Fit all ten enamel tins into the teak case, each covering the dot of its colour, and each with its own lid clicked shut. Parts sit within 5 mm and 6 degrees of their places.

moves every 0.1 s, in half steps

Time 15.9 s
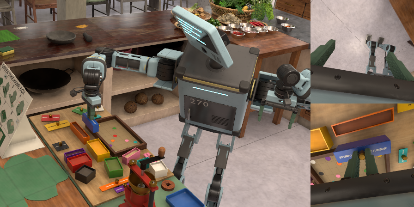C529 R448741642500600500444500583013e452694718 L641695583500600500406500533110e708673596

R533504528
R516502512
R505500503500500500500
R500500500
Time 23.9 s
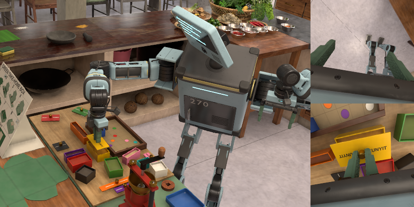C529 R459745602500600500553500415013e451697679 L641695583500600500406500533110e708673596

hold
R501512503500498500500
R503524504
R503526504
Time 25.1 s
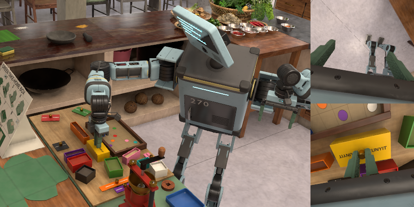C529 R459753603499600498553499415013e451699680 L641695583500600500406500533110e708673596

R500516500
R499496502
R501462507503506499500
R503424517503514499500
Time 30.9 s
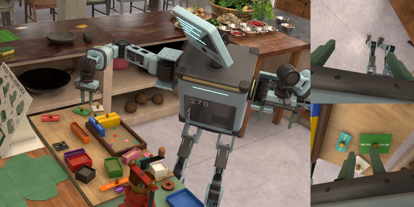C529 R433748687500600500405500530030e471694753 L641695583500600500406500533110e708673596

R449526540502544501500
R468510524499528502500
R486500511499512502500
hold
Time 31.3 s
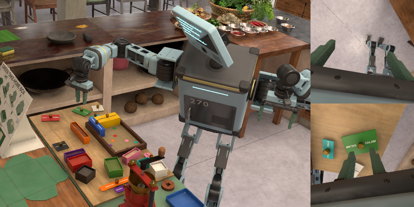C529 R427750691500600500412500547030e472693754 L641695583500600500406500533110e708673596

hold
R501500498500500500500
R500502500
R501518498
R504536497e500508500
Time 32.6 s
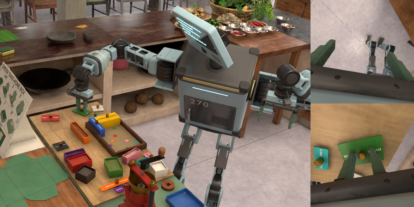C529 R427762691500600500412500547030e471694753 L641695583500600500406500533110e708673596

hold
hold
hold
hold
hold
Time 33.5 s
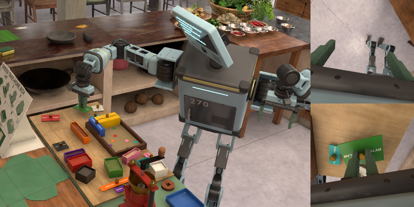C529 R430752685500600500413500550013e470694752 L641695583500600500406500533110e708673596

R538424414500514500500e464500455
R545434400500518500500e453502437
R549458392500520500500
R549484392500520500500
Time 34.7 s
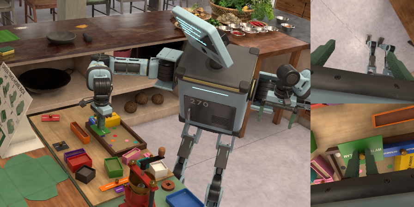C529 R462740616500600500441500581013e449695695 L641695583500600500406500533110e708673596

R549500395497520501500
R549502397499520502500
R549508397500518500500
R549514397498518499500
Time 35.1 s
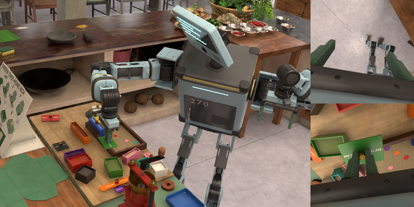C529 R473741593500600501454500589013e453695670 L641695583500600500406500533110e708673596

R546522402497516501500
R540526415499514502500
R528520438500512500500
R516508463
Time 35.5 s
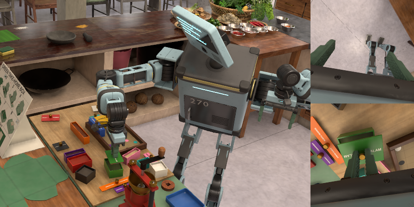C529 R480745578500600501463499593013e462697652 L641695582500600500406500533110e708673596

R506502483
hold
hold
R499500502500502500500
hold
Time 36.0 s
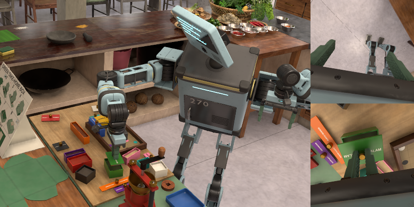C529 R481745575500600500464500593013e463697650 L641695583500600500406500533110e708673596

R498506499500500500500
R496516498
R496524500501500498500
R497524501
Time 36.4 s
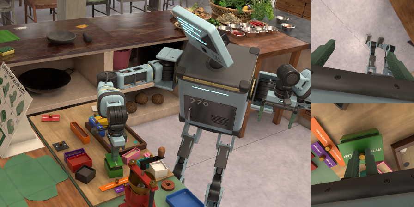C529 R480748575501600501464500593013e463699650 L641695583500600500406500533110e708673596

R498522499e499502502
R500524500
R500524500
R500530500
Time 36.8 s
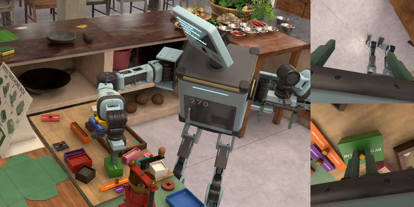C529 R480752575501600500464500593013e463699650 L641695583500600500406500533110e708673596

R500534500
hold
hold
R500512504503498499500
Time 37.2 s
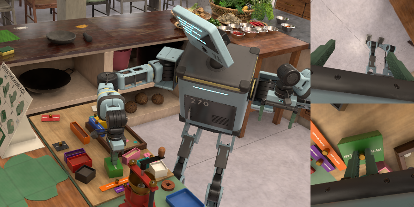C529 R480752575501600499464501593013e463700650 L641695583500600500406500533110e708673596

R500490509503494499500
R499452529503480499500
R497418552500466500500
R494420575497450501500
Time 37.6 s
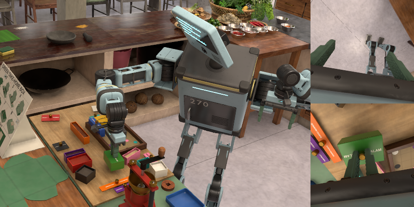C529 R480743581501600500451500587013e460696656 L641695582500600500406500533110e708673596

R494444593500438500500
R493470601502432501500
R493488604500430500500
R494498606501430498500
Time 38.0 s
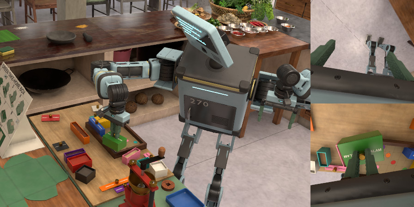C529 R478736602500600499415500553013e452694674 L641695583500600500406500533110e708673596

R494498606503430499500
R493498606503428499500
R493500606501428498500
R494498606501430498500
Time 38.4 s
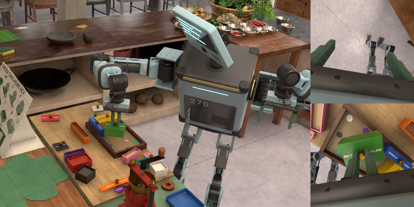C529 R477736626500600500400500502013e449694697 L641695583500600500406500533110e708673596

R495498605502430501500
R494498598502434501500
R494498589501440498500
R497498565501456498500
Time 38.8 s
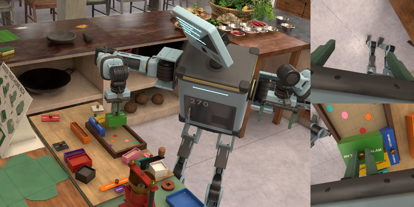C529 R476736647500600499411500454013e453693720 L641695583500600500406500533110e708673596

R498500541503474499500
R498500517502488501500
R500500504500496500500
hold
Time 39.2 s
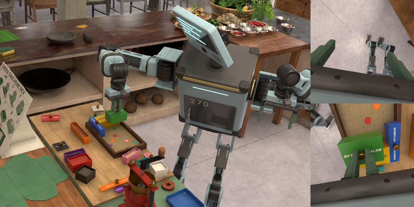C529 R476736653500600500418500443013e455692726 L641695583500600500406500533110e708673596

hold
R501506498500498500500
R504512497
R504516497499498502500e497506496
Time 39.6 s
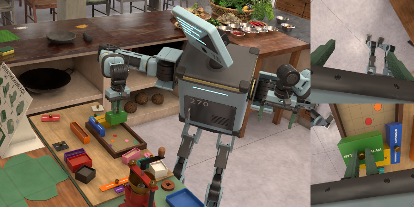C529 R476738652500600500418500442013e455693726 L641695583500600500406500533110e708673596

R503518499e499506502
R500522500e499504502
R497526501e501504503
R499530502
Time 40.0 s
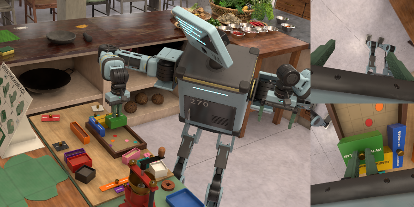C529 R476743652499600500419499442013e455694726 L641695583500600500406500533110e708673596

R499532502
R501530503
R501526503
R501518503
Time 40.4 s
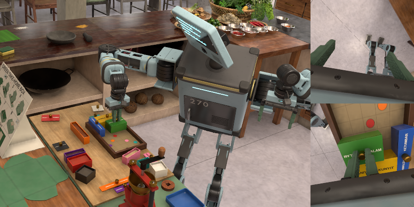C529 R476750653499600500419499442013e455694727 L641695583500600500406500533110e708673596

R501510503
hold
hold
R500502500502498501517
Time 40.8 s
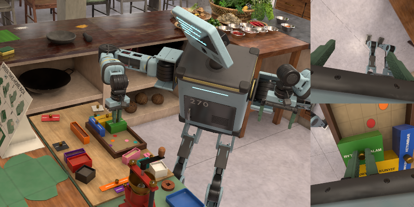C529 R476751653499600499418499442013e455694727 L641695583500600500406500533110e708673596

hold
hold
hold
R502498501
R502482501
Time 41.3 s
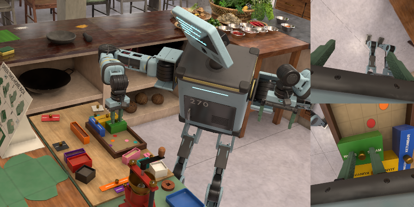C529 R476751653499600500419499441030e455694727 L641695583500600500406500533110e708673596

R497464501500502500500
R483460503
R463468506501506498500
R434484512501510498500
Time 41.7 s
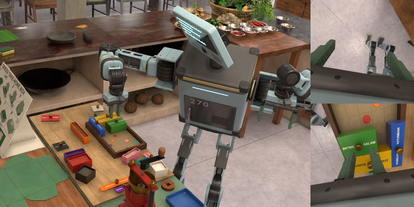C529 R472743654500600500418500443030e456693729 L641695583500600500406500533110e708673596

R406496518500514500500
R389500521500516500500e512500526
R382500522500516500500e507506517
R379500523499518502500
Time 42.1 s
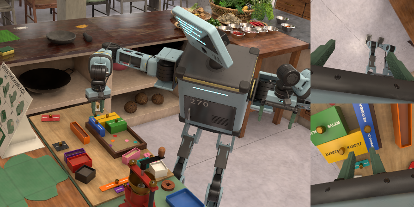C529 R449742658501600500412501453030e458694734 L641695583500600500406500533110e708673596

R379502523501518503500
R377502524502518501500
R379502523500518500500
R378510522499518502500
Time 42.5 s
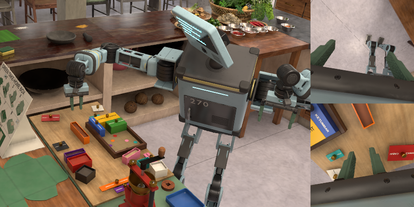C529 R422743663501600500406501466030e457693731 L641695583500600500406500533110e708673596

R380522521501516503500
R386534519501516503500
R395538518501516503500
R422526513501510503500
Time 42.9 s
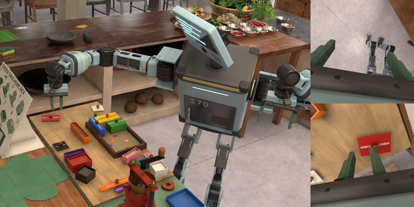C529 R397749668501600500402501478030e453694721 L641695583500600500406500533110e708673596

R454510507501506503500
R479500501
R494500499
R498500499500500500500
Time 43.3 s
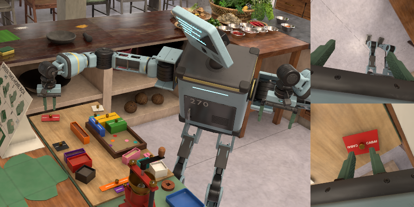C529 R391750669500600500402500481030e452695717 L641695583500600500406500533110e708673596

hold
hold
R502518501
R502538501
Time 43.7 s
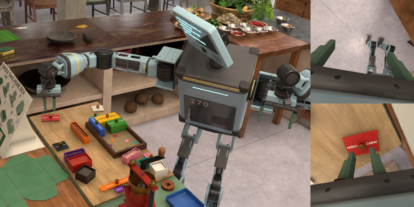C529 R391751669500600500402500481030e452695716 L641695583500600500406500533110e708673596

R501546503
R499544502
R500532500
R500520500
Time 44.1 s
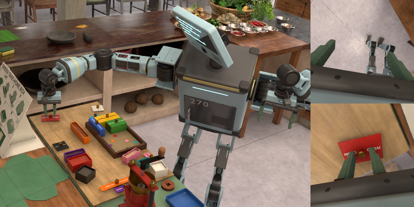C529 R391760669500600500402500481030e452696716 L641695583500600500406500533110e708673596

R500508500
hold
hold
R500500500500500500470
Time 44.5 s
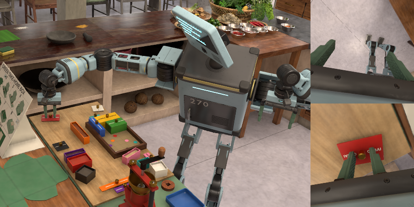C529 R391761669500600500402500481030e452697716 L641695583500600500406500533110e708673596

hold
hold
hold
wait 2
R508484488500498500500
